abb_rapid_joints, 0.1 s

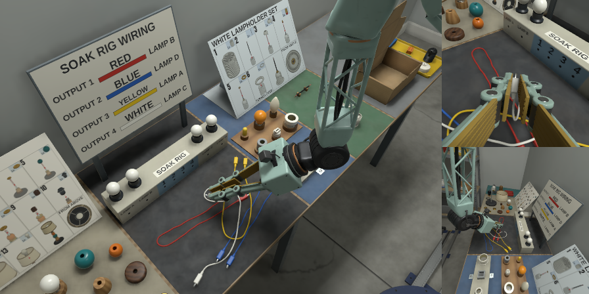R joints -13 56 130 -32 -58 -2, 762 319 86, 55 59 -60, 72 -69 -2, 12. Torso joints 155. Base. Camera 375 679 944, 46 -44 -78, -69 -72 0
MoveAbsJ [-12.5,55.8,129.9,-32.3,-58.0,-2.4], vmax, fine, tool0;
g_MoveTo 11.6;
Set_torso [155.5];
Set_base [0.0,0.0,0.0];

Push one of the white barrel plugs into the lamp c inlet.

MoveAbsJ [-15.2,55.8,132.1,-15.0,-60.4,-2.4], vmax, fine, tool0;
g_MoveTo 0.0;
